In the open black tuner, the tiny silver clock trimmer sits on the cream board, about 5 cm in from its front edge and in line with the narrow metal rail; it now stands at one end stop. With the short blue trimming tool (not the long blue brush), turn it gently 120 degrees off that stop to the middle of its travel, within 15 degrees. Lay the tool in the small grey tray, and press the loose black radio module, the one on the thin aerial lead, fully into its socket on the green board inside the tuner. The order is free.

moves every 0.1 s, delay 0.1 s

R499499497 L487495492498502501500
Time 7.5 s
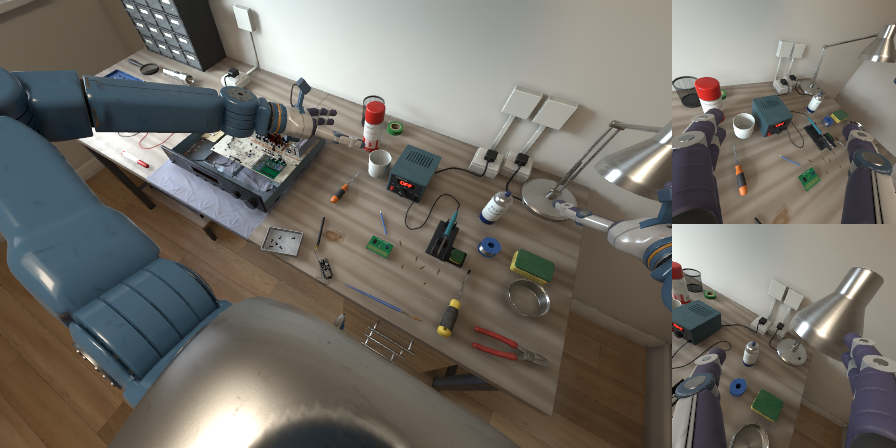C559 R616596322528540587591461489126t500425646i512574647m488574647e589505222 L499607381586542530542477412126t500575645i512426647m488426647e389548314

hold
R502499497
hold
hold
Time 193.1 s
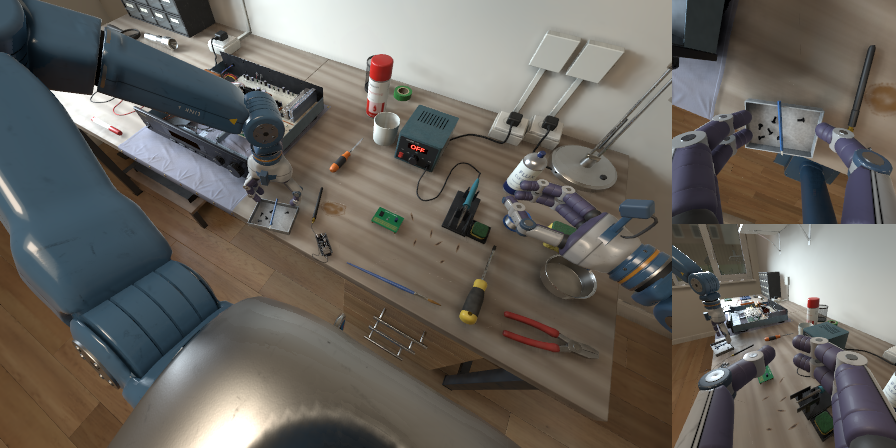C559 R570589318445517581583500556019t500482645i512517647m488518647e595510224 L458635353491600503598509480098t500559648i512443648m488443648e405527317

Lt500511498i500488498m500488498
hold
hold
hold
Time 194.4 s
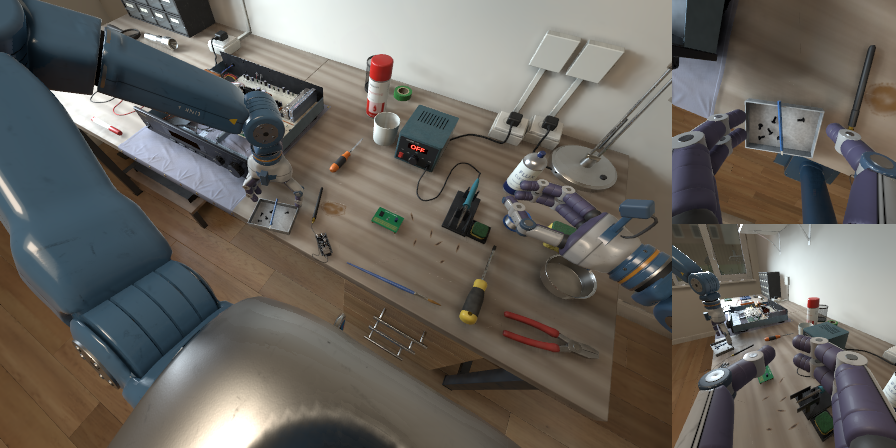C559 R570589318445517581583500556019t500482645i512517647m488518647e595510224 L458635353491600503598509480087t500556646i512452647m488451647e405527317

Lt500497500i500501500m500501500
Li500504500m500505500
Lt500498500i500502500m500501500
Lt500496500
Lt500497500i500502500m500502500
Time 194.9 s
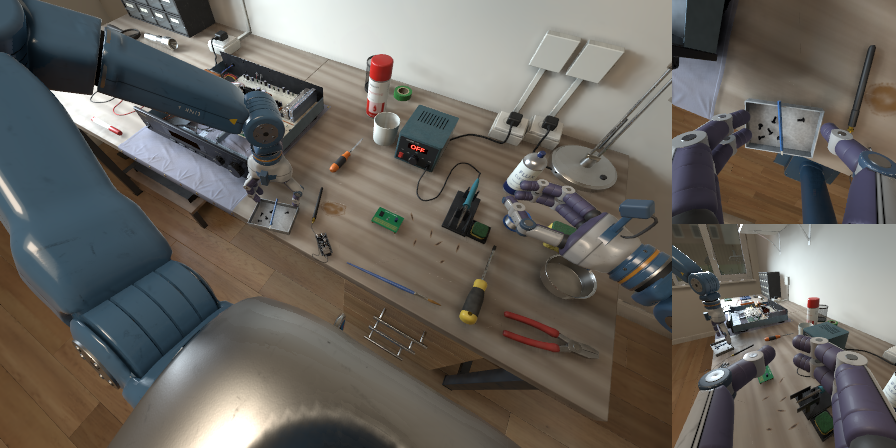C559 R570589318445517581583500556019t500482645i512517647m488518647e595510224 L458635353491600503598509480077t500550646i512456647m488456647e405527317

Lt500494500i500505500m500505500
L494499496499499500500t500496500i500505500
L494500495t500490500i500505500m500505500
L494500495499499500500t500496500i500505500m500505500
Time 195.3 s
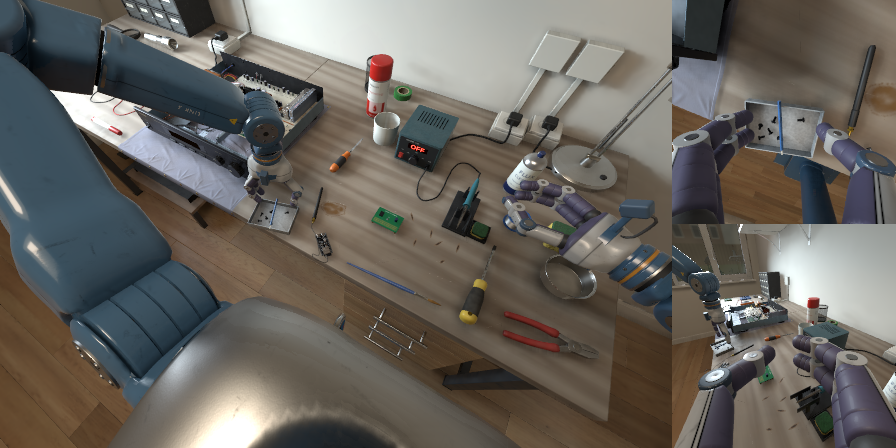C559 R570589318445517581583500556019t500482645i512517647m488518647e595510224 L458635353491600502598509481068t500544646i512459647m488460647e405527317

L494500495498499500500t500490500i500505500m500505500
L493500496498498500500t500495500i500505500m500505500
L493501496t500495500i500505500m500505500
L493501495498498500500t500494500i500505500m500505500
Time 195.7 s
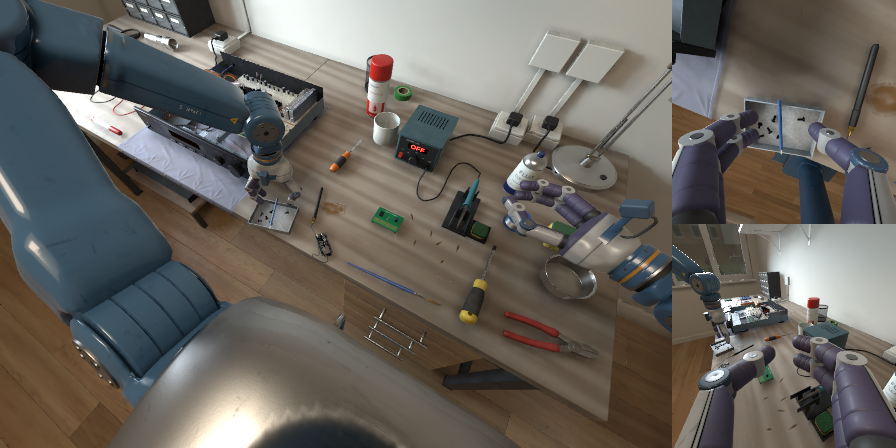C559 R570589318445517581583500556019t500482645i512517647m488518647e595510224 L457636353491600501598509482053t500535646i512465647m488465647e405527317

Li500505500m500505500
L493500495498498500500t500494500i500505500m500505500
L493501495t500494500i500505500m500505500
L493501495498498501500t500494500i500505500m500505500
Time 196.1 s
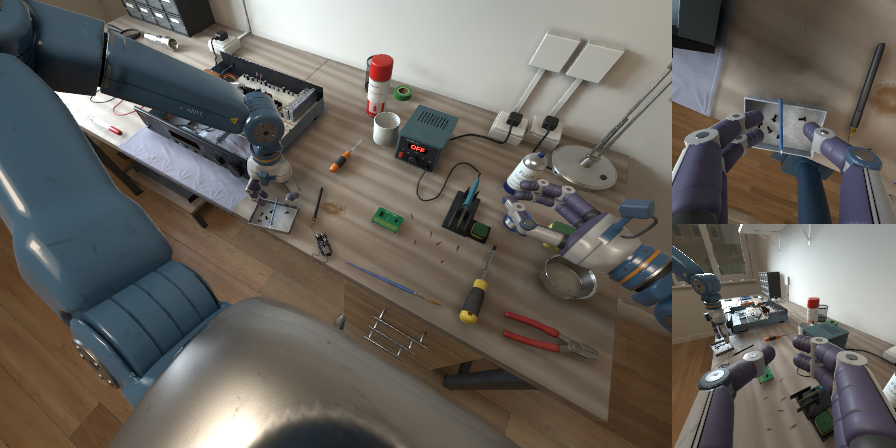C559 R570589318445517581583500556019t500482645i512517647m488518647e595510224 L457637352491600498598509484042t500529646i512470647m488471647e405528318

L494501495498498501500t500494500i500510500m500505500
L494500496498498500500t500494500i500505500m500505500
L494500495498498500500t500494500i500510500m500511500
L493501495498498500500t500494500i500505500m500505500
